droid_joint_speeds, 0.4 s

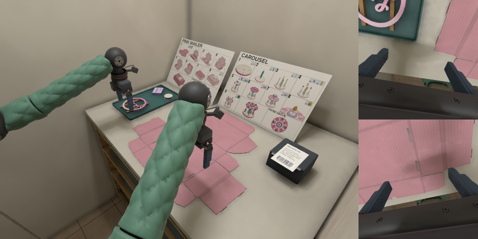R joints 13 -1 -27 103 5 -114 29, 639 12 117, 0 0 -100, 0 -100 0, 110. L joints 2 27 3 108 28 -109 6, 610 462 116, 0 0 -100, 0 -100 0, 110. Torso joints 945. Base. Camera 329 -334 589, 48 65 -58, 79 -61 -3

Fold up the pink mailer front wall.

[0.01, 0.00, 0.01, -0.02, 0.01, 0.01, -0.01, 0.00, 0.02, 0.00, -0.02, -0.02, -0.01, 0.00, 0.00, 0.00, 0.000, -0.200, 0.105, -0.023]
